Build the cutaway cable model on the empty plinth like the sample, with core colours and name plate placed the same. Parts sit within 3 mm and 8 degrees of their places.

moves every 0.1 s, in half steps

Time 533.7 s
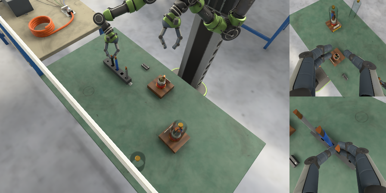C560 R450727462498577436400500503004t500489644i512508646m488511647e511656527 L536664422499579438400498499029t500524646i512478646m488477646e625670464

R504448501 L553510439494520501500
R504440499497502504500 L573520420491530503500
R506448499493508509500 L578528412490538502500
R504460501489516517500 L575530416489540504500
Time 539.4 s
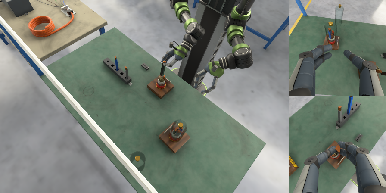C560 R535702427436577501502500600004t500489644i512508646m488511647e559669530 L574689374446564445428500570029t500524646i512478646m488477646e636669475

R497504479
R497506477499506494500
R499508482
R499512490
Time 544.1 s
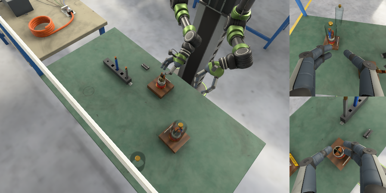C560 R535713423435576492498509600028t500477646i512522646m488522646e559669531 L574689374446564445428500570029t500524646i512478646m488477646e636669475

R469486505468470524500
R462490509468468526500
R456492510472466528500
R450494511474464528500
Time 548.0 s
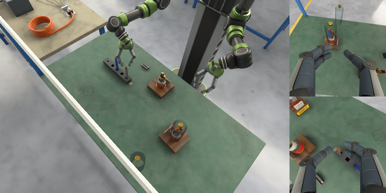C560 R476715436499576436400500503029t500477646i512523646m488522646e529663523 L574689375446564445428500570029t500524646i512478646m488477646e636669475

hold
hold
R502512502
R502526502
R502538502
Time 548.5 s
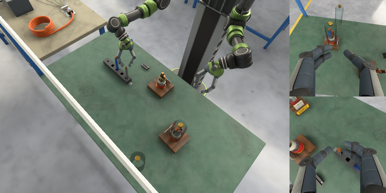C560 R476716436499576435400500502029t500477646i512523646m488522646e528663523 L574689375446564445428500570029t500524646i512478646m488477646e636669475

R500542500500500502500
R500538500
R502532500
R502520502
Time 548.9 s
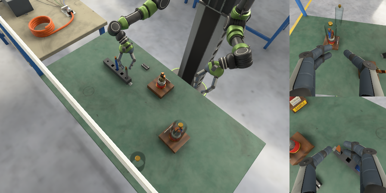C560 R476723435498576435400500502029t500477646i512523646m488522646e528663523 L574689374446564445428500570029t500524646i512478646m488477646e636669475

hold
hold
Rt500504500i500496500m500496500
Rt500505500i500495500m500495500
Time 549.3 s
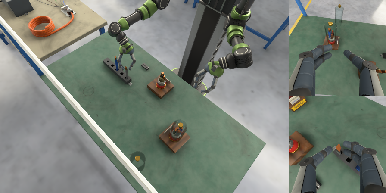C560 R476724436498576435400500502028t500477646i512522646m488522646e528663523 L574689375446564445428500570029t500524646i512478646m488477646e636669475

Rt500505500
Rt500505500i500495500m500495500
Rt500505500i500495500m500495500
Rt500505500i500495500m500495500
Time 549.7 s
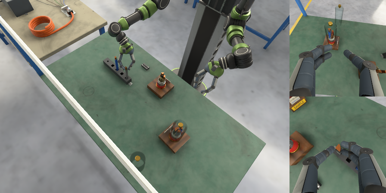C560 R476724436498576435400500502014t500484646i512515646m488515647e528663523 L574689375446564445428500570029t500524646i512478646m488477646e636669475

Rt500505500i500495500m500495500
Rt500505500i500495500m500495500
Rt500501500i500495500m500500499
Rt500502499i500499499m500499499
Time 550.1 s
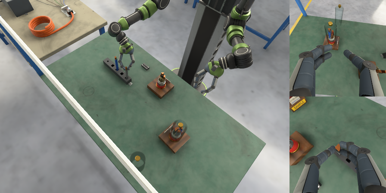C560 R476724436498576435400500502009t500487646i512512647m488513647e528663523 L574689375446564445428500570029t500524646i512478646m488477646e636669475

Rt500514494i500491496m500489496
Rt500526486i500482491m500480491
Rt500532479i500475487m500473487
Ri500475487m500473486
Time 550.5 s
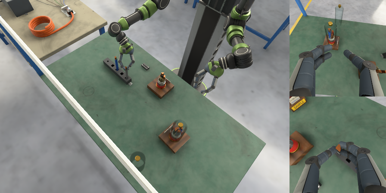C560 R476724436498576436400500502004t500490644i512511646m488513646e528663523 L574689374446564445428500570029t500524646i512478646m488477646e636669475

Rt500529481
hold
hold
R502482500 L502480502
R502464500 L502460502
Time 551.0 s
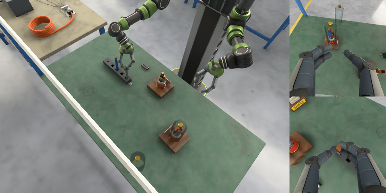C560 R476724436498576436400500503004t500491644i512511646m488513646e528663523 L574688375446564445428500570029t500524646i512478646m488477646e636669475

R502440500 L502442502
R506422501 L502438502
R523400497 L502454500
R546388491 L502472500
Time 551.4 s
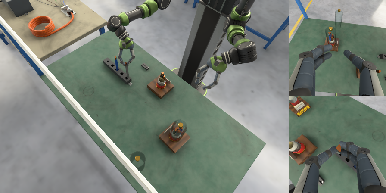C560 R478711435498576436400499503004t500491644i512511646m488513646e529663524 L574679375447564445428500570029t500524646i512478646m488477646e635670473

R575388483
R601396476 L504496503
R621412472500498498500
R632426469
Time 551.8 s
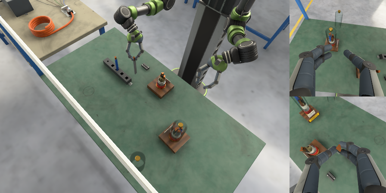C560 R493696431498577436400499502004t500491644i512511646m488513646e537666526 L574679375446564445428500570029t500524646i512478646m488477646e635670473

R640442466t500528483i500475486m500472486
R643458465
R645482465
R636504468
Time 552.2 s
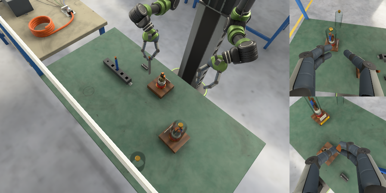C560 R515690425499577436400500502004t500491644i512511646m488513646e545668529 L574679374446564445428500570029t500524646i512478646m488477646e635670473

R609528476
R575542485
R541542494
R520536499
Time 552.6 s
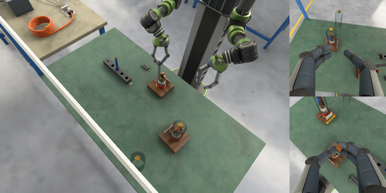C560 R526696422499577436400500502004t500491644i512511646m488513646e550669533 L574679374446564445428500570029t500524646i512478646m488477646e635670473

R506524501
R502514502
R502506502
hold
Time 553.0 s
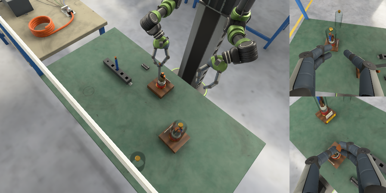C560 R527699422499577436400500502004t500491644i512511646m488513646e551669533 L574679374446564445428500570029t500524646i512478646m488477646e635670473

hold
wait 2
R510500503502502502500
R518502503505504505500
R526504502505504507500
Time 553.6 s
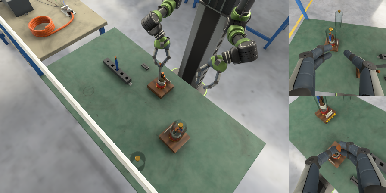C560 R528699422498577437400499503004t500491644i512511646m488513646e551669534 L574679374446564445428500570029t500524646i512478646m488477646e635670473

R526504502505504505500
R522508503
R516510502t500527484i500474486m500472485
R508516503
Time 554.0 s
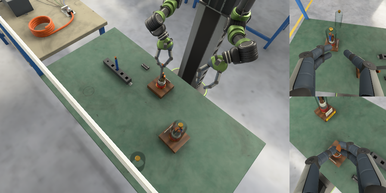C560 R531701422495579439400497504004t500491644i512511646m488513646e552669535 L574679374446564445428500570029t500524646i512478646m488477646e635670473

R502518502
hold
hold
hold
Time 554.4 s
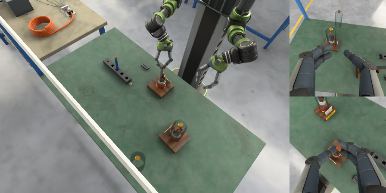C560 R531703422495579439400497504004t500491644i512511646m488513646e553669535 L574679374446564445428500570029t500524646i512478646m488477646e635670473

hold
R502512502
R500526502
R500542502
R500552502
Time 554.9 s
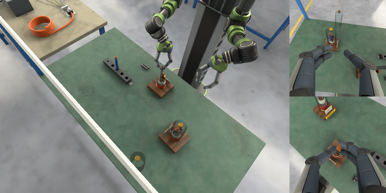C560 R531706422495579439400497504004t500491644i512511646m488513646e553669535 L574679374446564445428500570029t500524646i512478646m488477646e635670473

R499558504
R501562504
R501554504
R502542502
